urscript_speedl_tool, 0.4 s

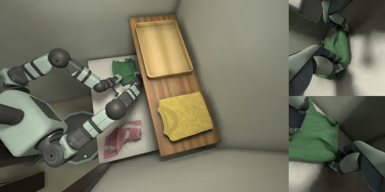R 35 947 456, 2 99 14, 15 -14 98, 5, tips 14 32 103, 18 51 105, 4 47 106, -11 44 102. L -86 947 419, 7 99 12, -56 14 -82, 3, tips 13 -36 105, 17 -52 105, 4 -50 105, -10 -46 102. Base. Camera 965, 9 94 32, 99 -10 0

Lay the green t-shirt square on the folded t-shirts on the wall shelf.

speedl(in_tool([0.003, 0.004, -0.050, -0.06, 0.00, 0.02]), a=5) # right
rq_move(254) # right
set_thumb([0.000, 0.000, 0.000]) # right
set_index([0.000, 0.000, 0.000]) # right
set_middle([0.000, 0.000, 0.000]) # right
set_ring([0.000, 0.000, 0.000]) # right
speedl(in_tool([-0.010, -0.008, -0.047, 0.06, 0.01, 0.00]), a=5) # left
rq_move(255) # left
set_thumb([0.000, 0.000, 0.000]) # left
set_index([0.000, 0.000, 0.000]) # left
set_middle([0.000, 0.000, 0.000]) # left
set_ring([0.000, 0.000, 0.000]) # left
set_base([0.000, 0.000, 0.000])
